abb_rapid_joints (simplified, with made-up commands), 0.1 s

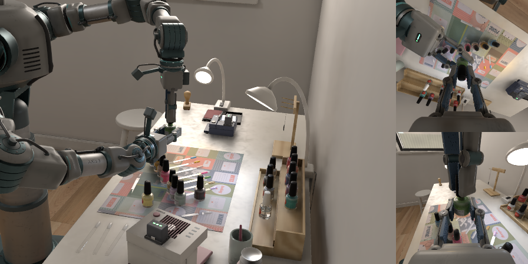R joints 61 57 -87 109 27 19 -146, 495 -71 176, 39 92 -2, 92 -39 2, 30. L joints 108 4 -102 79 -73 81 86, 493 -74 225, -1 -3 -100, -24 97 -2, 18. Torso joints 323. Base. Camera 601 -1226 684, -2 92 -40, 100 4 4
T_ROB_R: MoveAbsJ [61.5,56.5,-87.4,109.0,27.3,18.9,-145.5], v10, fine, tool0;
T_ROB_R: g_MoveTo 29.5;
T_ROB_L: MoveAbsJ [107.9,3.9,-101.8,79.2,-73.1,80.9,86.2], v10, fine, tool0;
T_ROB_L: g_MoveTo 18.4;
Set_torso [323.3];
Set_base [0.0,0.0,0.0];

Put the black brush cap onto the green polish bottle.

T_ROB_R: MoveAbsJ [61.6,56.5,-87.5,109.0,27.3,19.0,-145.4], v20, fine, tool0;
T_ROB_R: g_MoveTo 0.0;
T_ROB_L: MoveAbsJ [106.2,3.9,-100.0,78.2,-74.5,83.0,60.0], v80, fine, tool0;
T_ROB_L: g_MoveTo 0.0;
Set_base [0.0,-0.1,0.0];
